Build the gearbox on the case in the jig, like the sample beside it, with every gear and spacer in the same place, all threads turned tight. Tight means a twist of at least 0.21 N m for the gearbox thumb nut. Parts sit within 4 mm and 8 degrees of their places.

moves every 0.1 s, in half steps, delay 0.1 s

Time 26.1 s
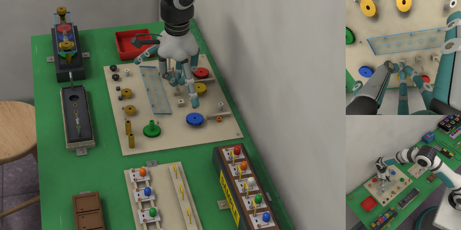C542 R509714526501600500575500566003t500492647i613463629m506507647r493509648l390464632e441589482

Ri498501502m499499497l499499499
R500492497t500501499i497501503r500499498l499500499
R500482497r500499499
R498468496
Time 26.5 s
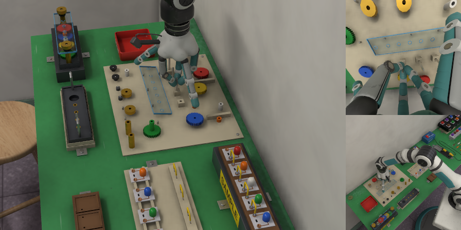C542 R509713526501600500575500566003t500491647i611464631m505507647r494508647l390464631e440589482

R492460494m500499499l501500501
R476458485
R455462476
R434468464i499500501l500500499
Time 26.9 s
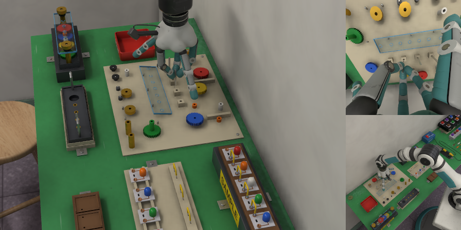C542 R507706525501600500575499566003t500491647i610464632m506507647r493508647l389464631e437584480

R419476457
R411482454i500500499l499500499
R408486451
R407492450
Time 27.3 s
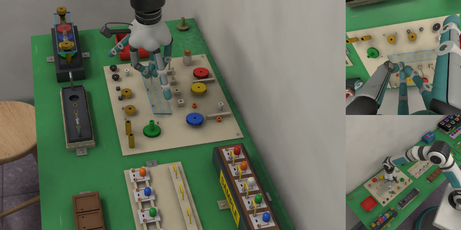C542 R491701517501600500575499566003t500491647i609464633m506507647r493508647l393465634e426572473

R407494450
R407498450
R408502451
R413506452
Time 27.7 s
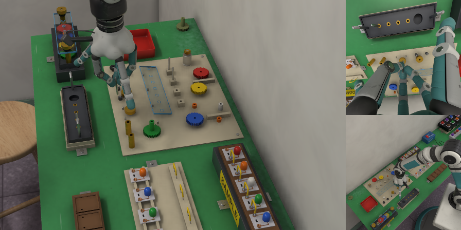C542 R468700505501600500575499566003t500491647i606465635m506507647r493508647l392465634e410561464

R419510457
R434516464
R449518471
R467518481
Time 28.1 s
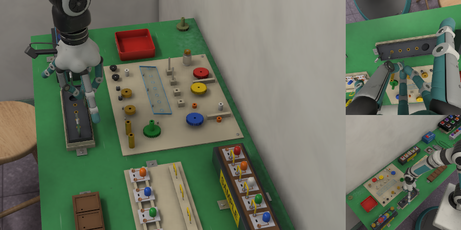C542 R453702497501600500575499566003t500491647i606465635m506507647r493508647l392465634e404559460

R482518488500500503500
R492516494
R498510499
hold
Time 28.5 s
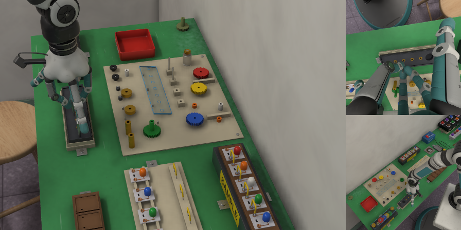C542 R448707495500600500575500566003t500491647i606465635m506507647r493508647l392465634e404559461

hold
R500498497
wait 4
R504504498
R506508499
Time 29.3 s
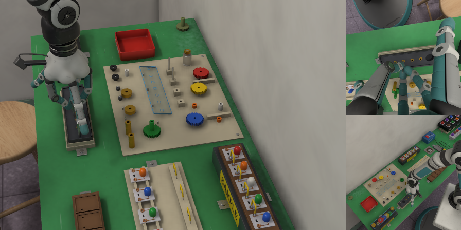C542 R448707495500600500575500566003t500491647i606465635m506507647r493508647l392465634e404559461

R506508499
R504508498
R503508497
R504506498
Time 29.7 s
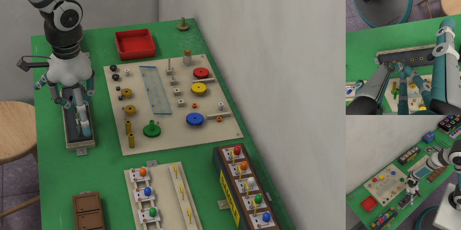C542 R450709495500600500575500566003t500491647i606465635m506507647r493508647l392465634e407560462

R503508500
R501512498
hold
hold
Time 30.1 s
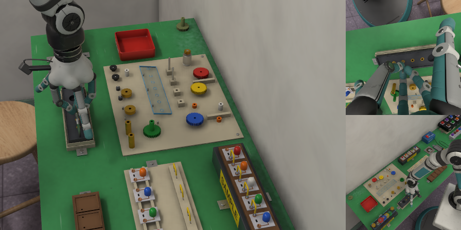C542 R450711495500600500575500566003t500491647i606465635m506507647r493508647l392465634e409561464

R498498499
hold
Ri504499497m499500500l498499498
R500500497t500501500i501500499m499500500r500499500l499500499
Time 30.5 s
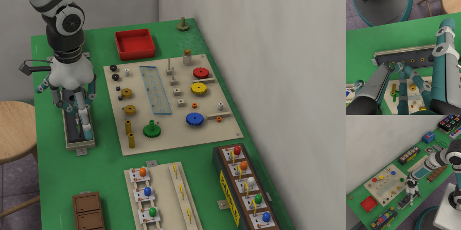C542 R450712495500600500575500566003t500491647i606465635m506507647r493508647l392465634e409561464

Rt500499500i499500500m501500500r500501500l499500500
R500502497500502500500i499500500m501500500
R500500497t500498500m501501500r499501500
R498492499m501502500r499501500l500500501
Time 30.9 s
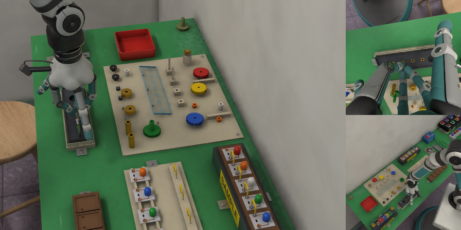C542 R450712495500600500576500565004t500490647i602466638m506507647r493509647l393465634e409561464

R498482499t500497500i505498496m502503500r498503500
R500468497t500495500m503505500r497504500l498499498
R503454500i504499497r498503500l497499497
R517452508i508498493
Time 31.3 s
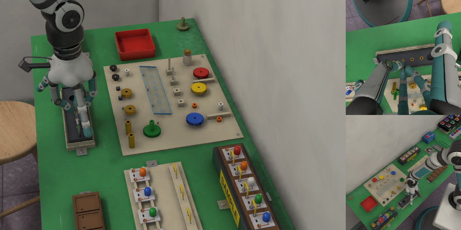C542 R450708495500600500576500565011t500487647i603466638m508510647r491511647l393465634e407560462

R535460523r500501500
R557470538i507498494m500501500
R573476549i507498494
R584482555
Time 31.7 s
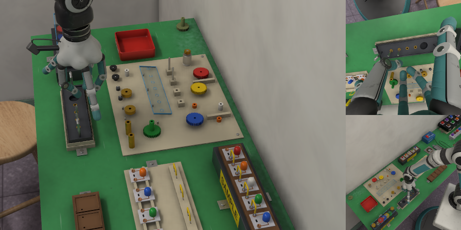C542 R457700500500600500576500565016t500484647i608465634m510512647r490513647l392465634e405559461

R587488558i503499497
R589492559
R590496560
R590500560
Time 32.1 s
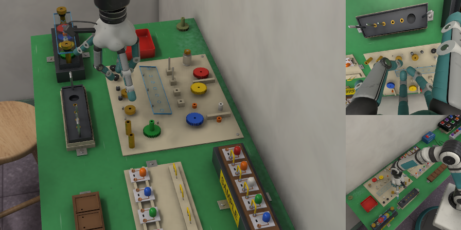C542 R476697513499600500576501565016t500484647i612464630m509513647r490513647l392465634e416565469

R589502559i502499498
R584506555
R578512550
R566516543i501500499
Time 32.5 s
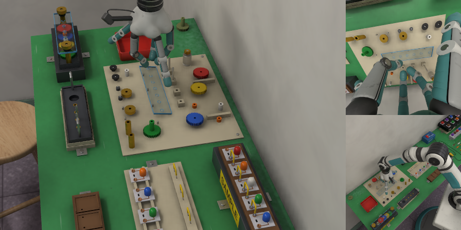C542 R496698527499600500576501565016t500484647i612463630m509513647r490513647l392465634e429576478

R552518534
R534520522
R518520512
R507514503
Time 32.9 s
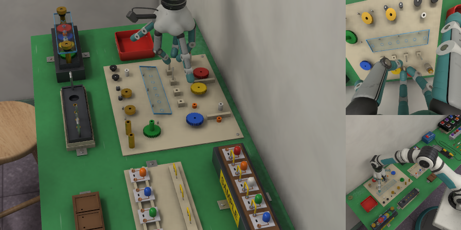C542 R507702535499600500576501565016t500484647i612464630m509513647r490513647l392465634e437586484

R501508498
hold
hold
hold
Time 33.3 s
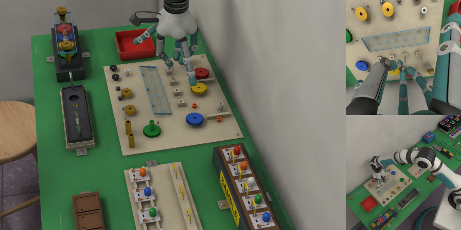C542 R508705536500600500576500565016t500484647i611464631m509513647r490513647l392465634e438588485

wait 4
R498502499
R497508500
R495516506
R494524508
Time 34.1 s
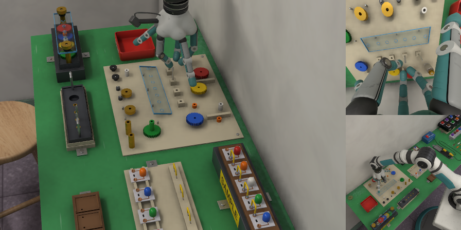C542 R508706536500600500576500565016t500484647i611464631m509513647r490513647l392465634e438589485

R493528505
R496528499
R498522496
R501514496
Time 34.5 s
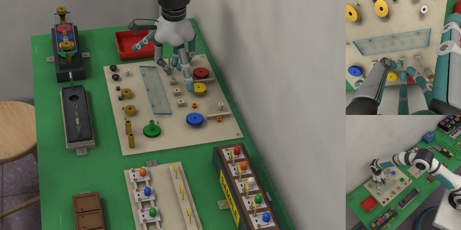C542 R507712538500600500576500565016t500484647i611464631m509513647r490513647l392465634e440592487

hold
hold
hold
hold
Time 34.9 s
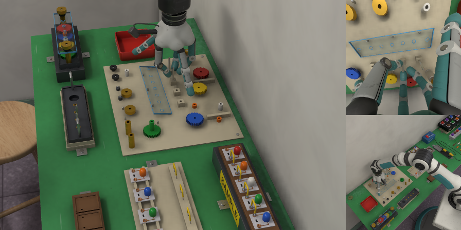C542 R507714537500600500576500565016t500484647i611464631m509513647r490513647l392465634e440593487

Rt500503500m499498500r502497500l495498495
Rt500506500m497496500r504495500
Rr504495499
Rt500506500m496495500r504494499
Rt500506499m496495499r505494501
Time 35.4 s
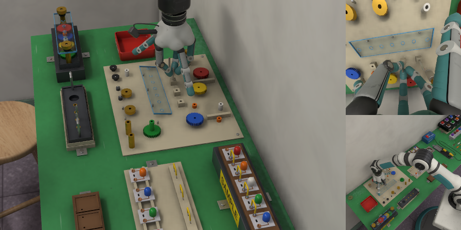C542 R507714537500600500576500565006t500490647i611464631m507509647r493508647l391465633e440593487

Rt500506499m495494501r505494501
Rt500503498r503497497l497499497
Rt500502498i500500499m499499497r502497495
Rm499499496l498499498
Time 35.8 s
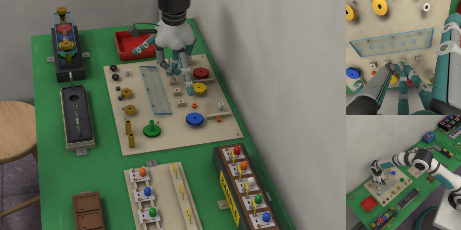C542 R507714537500600500576500565002t500491648i611464631m506507650r495507649l391465633e440593487

R498492499
R498482499
R498468496i503499497r501497498
R493456492
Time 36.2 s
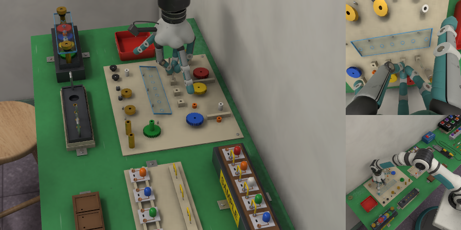C542 R507712537500600500576500565003t500492647i607465634m506508647r494508647l391464633e440592487

R475456483
R456462472500498500500
R435470460
R421476451
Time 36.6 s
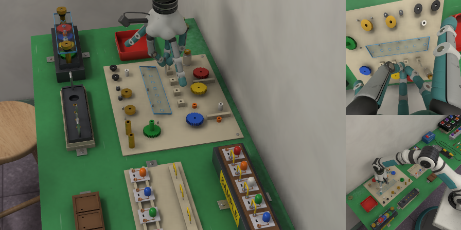C542 R498703532500600500575500566003t500492647i607465634m506508647r494508647l391464633e432581482

R413482448500500500500
R410486445
R409490444
R409494444
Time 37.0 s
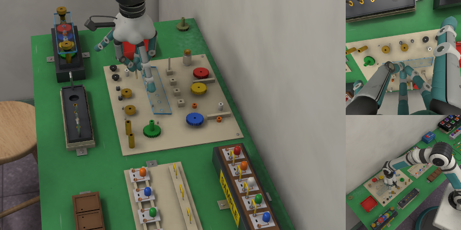C542 R481700522501600500575499566003t500492647i607465634m506508647r494508647l391464633e423571476

R409498444
R409502444
R413506448
R421510451
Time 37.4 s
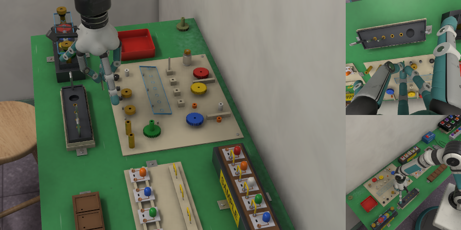C542 R462700510501600500575499566003t500492647i607465634m506508647r494508647l391464633e410562467

R435516460
R450518467
R466518478
R480518486
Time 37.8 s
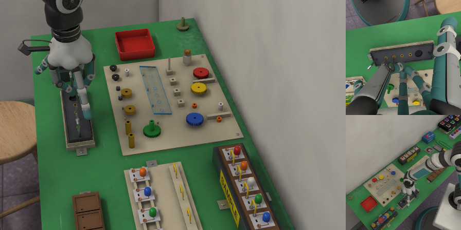C542 R448705502500600500575500566003t500492647i607465634m506508647r494508647l391464633e403559463

R492516494
R498510496
hold
hold
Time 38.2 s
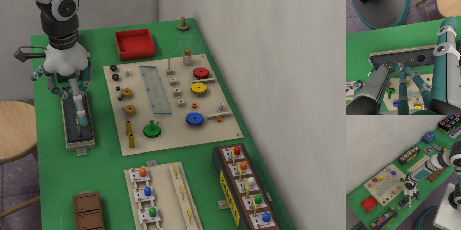C542 R447707501500600500575500566003t500492647i607465634m506508647r494508647l391464633e405560464

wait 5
R501504498
R503510500
R504510498
R504506498
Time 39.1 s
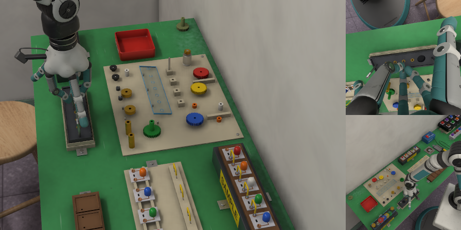C542 R447708502500600500575500566003t500492647i607465634m506508647r494508647l391464632e406560465

R504506498
R504508498
R504510498
R503510500
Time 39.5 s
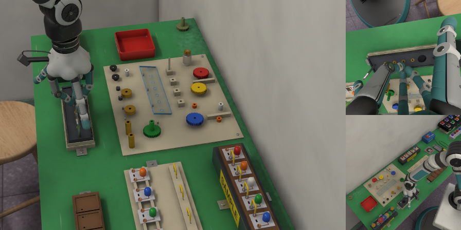C542 R448710502500600500575500566003t500492647i607465634m506508647r494508647l391464632e408561466

R501506498
hold
hold
R500500497i503499498m499498499r501498499l499500499
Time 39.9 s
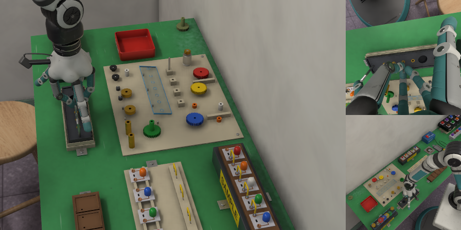C542 R449712502500600500575500566003t500492647i607465634m506508647r494508647l391464632e409562467

Rt500501500i501500499m500499500r500499500
Rt500499500i499500500m500501500r500501500l499500500
R500500497500502500500i499500501m500501500r500501500
R500494497t500499500i497501502m501501500r499501500
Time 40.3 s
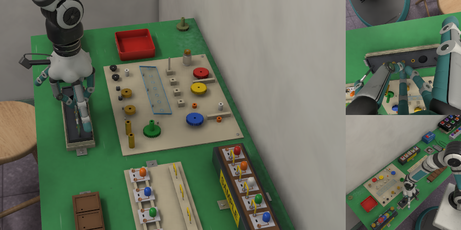C542 R449712502500600500575500566004t500491647i607465634m506508648r493508648l392465633e409562467

R500484500t500499500m501501500r499501500l500499500
R498466499t500497500i499501501m502503500r498502500l502500502
R503452500t500493500i502499499m503505500r497505500l499500499
R517452511i505498496m502503499r498504499l498500498
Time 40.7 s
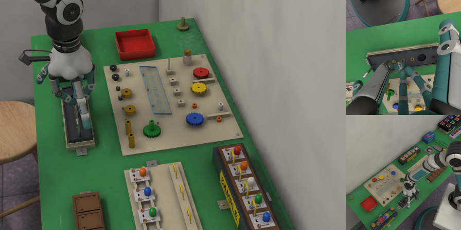C542 R449709502500600500576500565007t500490647i605466636m507510647r493509648l391464632e407561465

R535460526i505498495l496499497
R557470541t500499500i504499496
R572476554
R582482561i503499498l498499498
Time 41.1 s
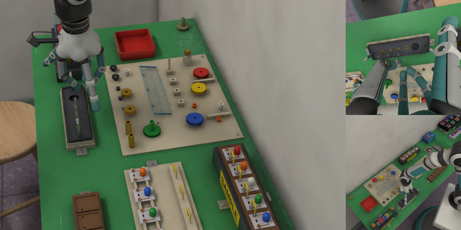C542 R456700508500600500576500565016t500484647i608465634m509513646r491513647l390464631e406560464

R585488564i505498496
R586494565l499500499
R586496565
R586498565
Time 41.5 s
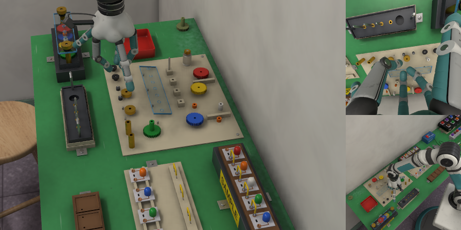C542 R474697522499600499576501565016t500484647i611464631m509513646r490513647l388463629e416567473

R585502566i502500498
R582508564
R576512559
R565514547i503499497
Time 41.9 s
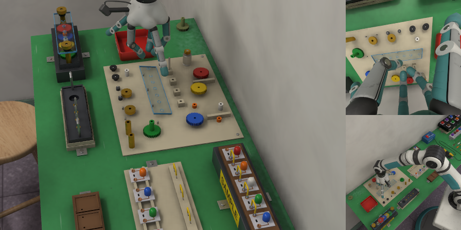C542 R493698537499600499576501565016t500484647i611464631m509513646r490513647l387463629e428579483

R552516537
R534520525
R520520514
R507514503i502499498
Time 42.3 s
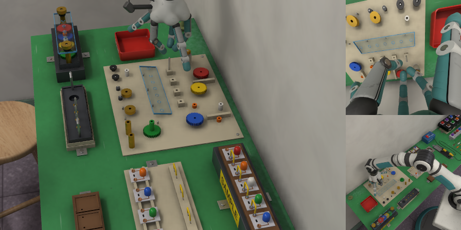C542 R505702546499600499576501565016t500484647i612464630m509513646r490513647l387463629e436590489

R501508498
Ri501499499
hold
hold
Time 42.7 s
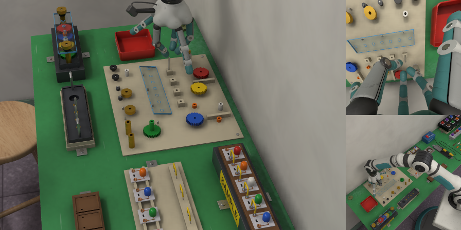C542 R506705547500600500576500565016t500484647i613463629m509513646r490513647l387463629e437592490

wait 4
R498502499
R497508500
R493518505
R492524507
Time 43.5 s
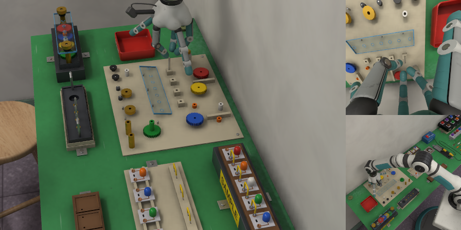C542 R505706547500600500576500565016t500484647i613463629m509513646r490513647l387463629e438592490

R495530503
R498530499
R500522497
R500512497
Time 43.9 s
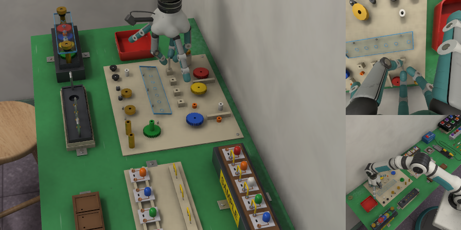C542 R505713548500600500576500565016t500484647i613463629m509513646r490513647l387463629e439596492

R500504497
hold
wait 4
R498496499
hold
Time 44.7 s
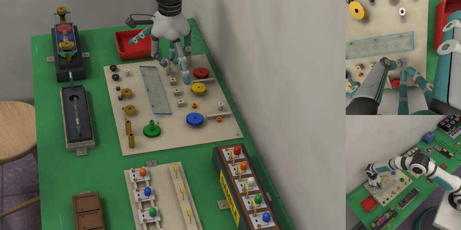C542 R505714548500600500576500565016t500484647i613463629m509513646r490513647l387463629e439596492

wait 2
Rt500505499m498497500r502497500
Rt500506499m497496500r503496500
R498498496t500506500r503496500
Rt500505500m497496500r503495500
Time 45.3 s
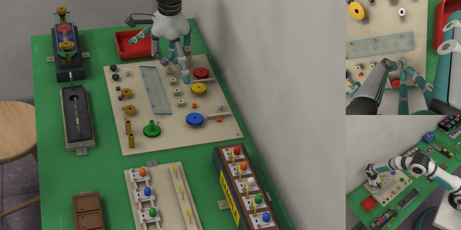C542 R505714548500600500576500565009t500489646i613463629m507510647r492511647l387463629e439596492

Rt500505500m497496500r503495500
Rt500505500m496495501r504495501
R500494497t500501500m495495502r502498499
R500488497t500502498i499501501m499499498r502498497l501500501
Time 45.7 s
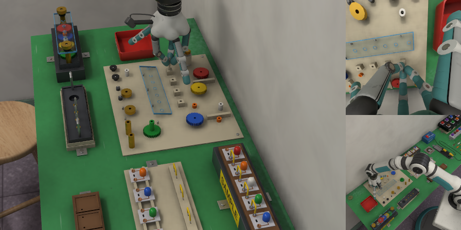C542 R504714548500600500576500565003t500492648i613463629m506507648r493508649l387463629e439596492

R500474497t500502498i498501502l502501502
R498458496l503501503
R486450489i498501501
R466448475
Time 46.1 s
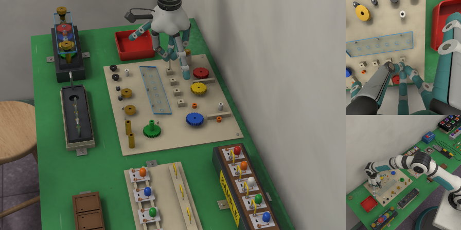C542 R504709548500600500576500565003t500492647i611464630m506507647r494508647l389464631e438593491

R443454462i498501501m499498499r501498499l501500501
R426464448
R414474441
R411482438l499500499
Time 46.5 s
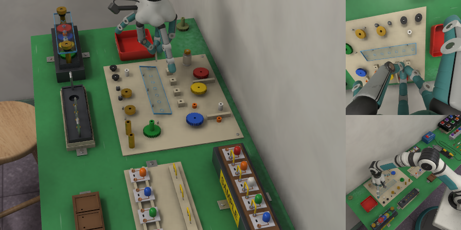C542 R493700541500600500576500565003t500492647i609465632m506507647r494508647l390464632e429580485

R409488437
R409492437
R409498437
R409502437
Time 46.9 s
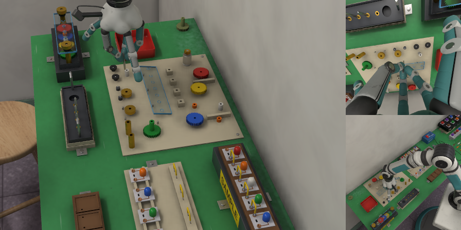C542 R471697526501600500576499565003t500492647i609465632m506507647r494508647l391465633e413565473

R411506438500498500500
R416512442
R426518448
R442524458
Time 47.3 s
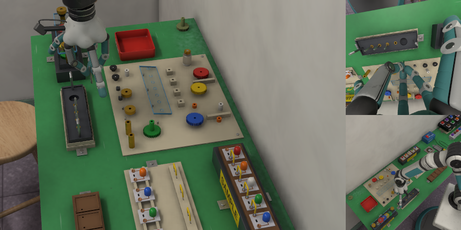C542 R455699514501600500575499566003t500492647i609465632m506507647r494508647l391465633e405560466

R461528471
R480528486
R494524495
R498514496
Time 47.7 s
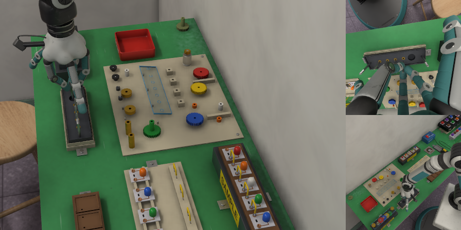C542 R446705508501600500575499566003t500492647i609465632m506507647r493508647l391465633e403560465

R500506497
hold
hold
hold
